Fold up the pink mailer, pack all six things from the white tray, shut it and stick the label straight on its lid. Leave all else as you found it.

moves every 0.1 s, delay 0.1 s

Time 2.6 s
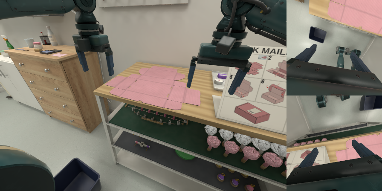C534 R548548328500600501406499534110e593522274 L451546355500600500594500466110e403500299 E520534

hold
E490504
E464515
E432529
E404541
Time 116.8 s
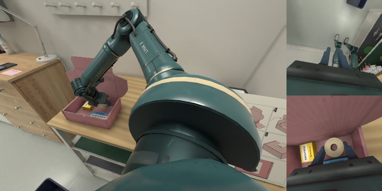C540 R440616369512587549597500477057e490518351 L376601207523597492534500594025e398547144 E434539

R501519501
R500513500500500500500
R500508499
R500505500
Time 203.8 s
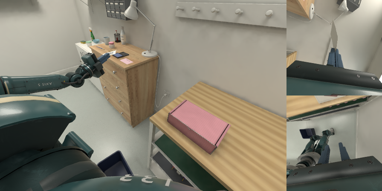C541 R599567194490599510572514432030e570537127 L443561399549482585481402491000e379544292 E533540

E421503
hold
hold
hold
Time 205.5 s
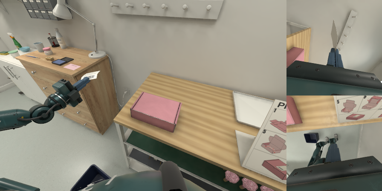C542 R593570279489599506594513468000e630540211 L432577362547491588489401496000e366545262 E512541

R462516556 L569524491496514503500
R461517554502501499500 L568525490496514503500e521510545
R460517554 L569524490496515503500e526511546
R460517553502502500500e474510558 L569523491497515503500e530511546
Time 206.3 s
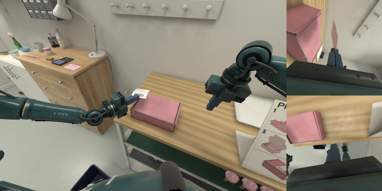C542 R558585327490599510593513466000e615555268 L494598353580506559501400509000e387554299 E512541

R460516552502502500500 L562522490496514503500e545512529
R460515553502502499500 L540514493498509502500
R460515553502502499500
R459515554502502500500
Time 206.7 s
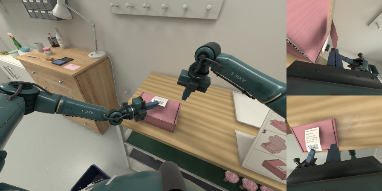C542 R540591349491599511592513463000e596556285 L515606350588511545505401513000e404559311 E512541

R463513550502502500500 L498499501
R478508532
R493503513
hold
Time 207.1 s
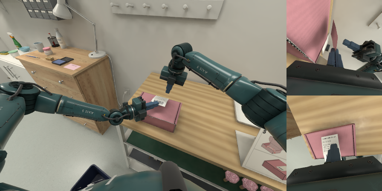C542 R527596364491599512591513462000e574554296 L515606350588511546505401513000e405559311 E512541

hold
hold
hold
R501500501
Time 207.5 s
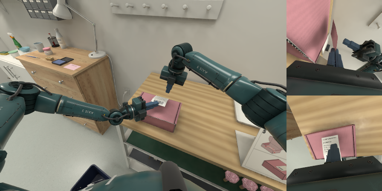C542 R527596365491599513591514462000e574554296 L515606350588511546505401513000e404559311 E512541

R502500501
hold
hold
hold
R496512503 L501507498499501500500
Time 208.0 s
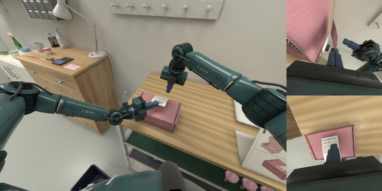C542 R528596365491599513591514462000e574554296 L515606350588511546505401513000e404559311 E512541

R493524505500501500500 L502514495498501501500
R491531506 L502517495497501501500
R492530506 L502517497496501502500
R493531504 L501518498495501503500
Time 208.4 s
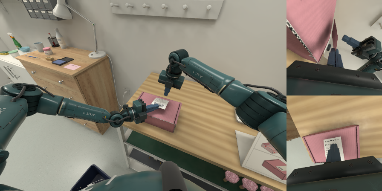C542 R526604367491599513591514461000e570557296 L515610349589512544506401515000e405561311 E512541

R495530503 L500517499494500503500
R498523502 L500511500
R500515501 L500504500498500501500
R500509500
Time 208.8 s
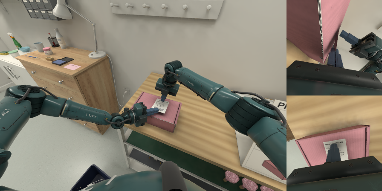C542 R523616369491599513591514461000e566562296 L516617348588519543510403522000e407563311 E512541

R500508500
hold
R500505499
hold
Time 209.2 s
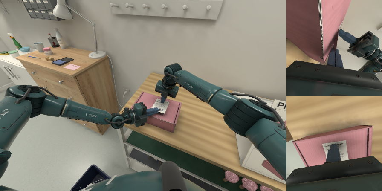C542 R523618369491599514591514461000e565563296 L516617349588519543510403522000e407563311 E512541

hold
L500498501500500499514
L500497501500500499509
L500497500
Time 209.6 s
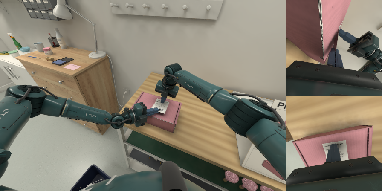C542 R523618369491599514591514461000e566563296 L516617348588519543510403522000e407563311 E512541

L499499499
L495500491
R500504500 L491500482e490496496
R500500500 L489498476499500501500
